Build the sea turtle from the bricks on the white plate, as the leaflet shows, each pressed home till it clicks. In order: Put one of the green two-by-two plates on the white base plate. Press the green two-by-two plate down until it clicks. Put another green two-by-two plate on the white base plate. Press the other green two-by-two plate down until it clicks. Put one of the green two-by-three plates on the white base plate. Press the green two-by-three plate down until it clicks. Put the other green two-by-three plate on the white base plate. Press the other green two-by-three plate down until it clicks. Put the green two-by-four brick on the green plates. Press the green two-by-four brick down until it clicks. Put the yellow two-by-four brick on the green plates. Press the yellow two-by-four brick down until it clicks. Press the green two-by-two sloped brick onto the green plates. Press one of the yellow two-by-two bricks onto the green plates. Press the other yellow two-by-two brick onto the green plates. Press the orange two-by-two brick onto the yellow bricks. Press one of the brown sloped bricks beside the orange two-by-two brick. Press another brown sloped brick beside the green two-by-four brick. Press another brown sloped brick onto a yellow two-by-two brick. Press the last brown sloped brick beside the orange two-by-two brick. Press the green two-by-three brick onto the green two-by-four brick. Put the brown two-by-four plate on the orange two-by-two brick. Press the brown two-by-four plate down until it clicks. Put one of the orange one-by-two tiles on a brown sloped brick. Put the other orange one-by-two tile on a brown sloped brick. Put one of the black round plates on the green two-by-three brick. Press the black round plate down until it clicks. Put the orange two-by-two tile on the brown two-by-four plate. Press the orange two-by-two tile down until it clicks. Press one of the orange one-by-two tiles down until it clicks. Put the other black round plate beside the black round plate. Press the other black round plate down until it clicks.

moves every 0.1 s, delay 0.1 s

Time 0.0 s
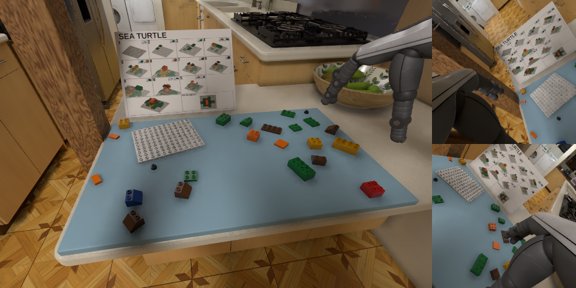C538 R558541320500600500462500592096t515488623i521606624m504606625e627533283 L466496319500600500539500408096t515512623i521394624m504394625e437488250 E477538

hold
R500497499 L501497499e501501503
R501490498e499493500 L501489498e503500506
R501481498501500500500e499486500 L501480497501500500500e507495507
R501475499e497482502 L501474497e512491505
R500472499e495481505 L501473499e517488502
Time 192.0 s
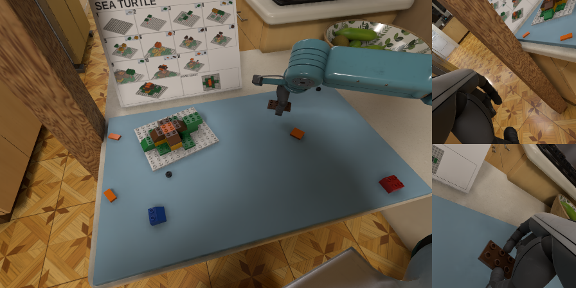C552 R544602363499600499523501597017t517523607i518565608m507544563e605549311 L386585261500600500498500400026t516482606i516424608m506456574e384537165 E476552

R441492484498482502500
R441494484498482502500e468503518
R440495485499482502500e464502518
R440495485499482502500t498503498m500501499e462503516
R441497485498483502500e460504514
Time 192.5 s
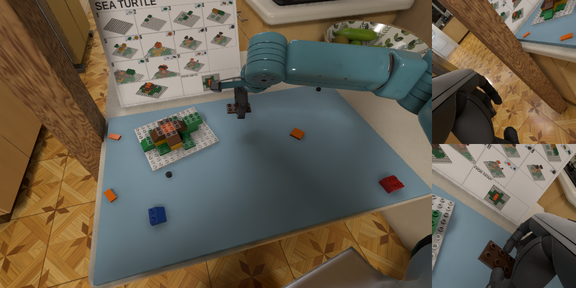C552 R516598355497600496494504600017t517523607i518565608m507544563e591551319 L386585262500600500498500400026t516482606i516424608m506456574e384537166 E476552

R443497485498483502500e460504511
R447499486498484501500e461503509
R451500488499485501500e464501507
R457501489499487501500
R463502490499489501500
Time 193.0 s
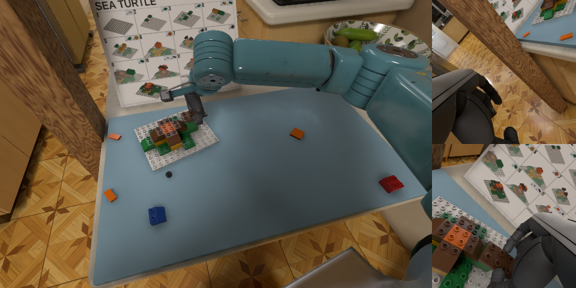C552 R487597348497600492465507593017t516523607i518565608m507545562e570553325 L386585262500600500498500400026t516482606i516424608m506456574e384537166 E476552

R470503492499491501500
R476505494499493501500
R484507496499495501500
R493509498
R499507500
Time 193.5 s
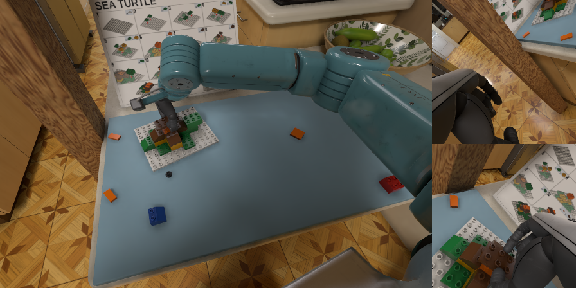C552 R471600344498599489450508586017t516523607i518565608m507545562e558555325 L386585262500600500498500400026t516482606i516424608m506456574e384537166 E476552

R501504500
R500502500
R500501500
hold
hold
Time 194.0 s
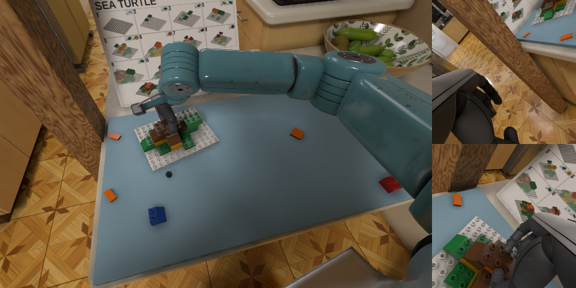C552 R471601344497599489450508586017t516523607i518565608m507545562e559556325 L386585262500600500498500400026t516482606i516424608m506456574e384537165 E476552

R500500500500502501500
R500501501500504502500
R501502500
R501504500
R500504500500501500500
R500504500
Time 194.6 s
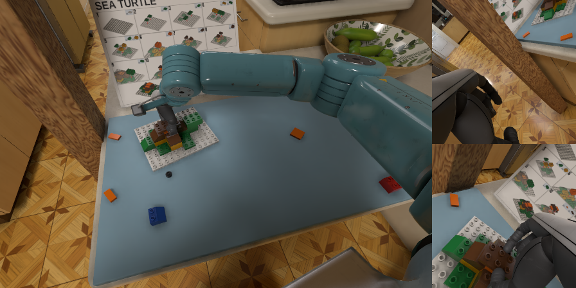C552 R471602344495599490453507588017t516523607i518565608m507545562e559557325 L386585262500600500498500400026t516482606i516424608m506456574e384537165 E476552

R500504499
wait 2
R500502500t500501499i501496499
R500500500t500500501i500499500
Rt500499500i500501500
R500498500501500500500t500498500i500502500
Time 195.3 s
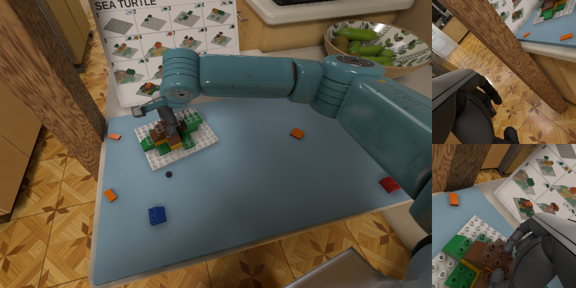C552 R471603344495599490454507588017t516522607i518565608m507545562e559557325 L386585262500600500498500400026t516482606i516424608m506456574e384537166 E476552

R500493501502500500500t500497500i500503500
R498488503504499500500t499497500i499504500m500500501
R496489508509498501500t499495500i499509500m500499505e498492501
R494494511514498501500t500497499i499508499m500499506e498495501
R494499510514498501500t500500499m500500506e498500500
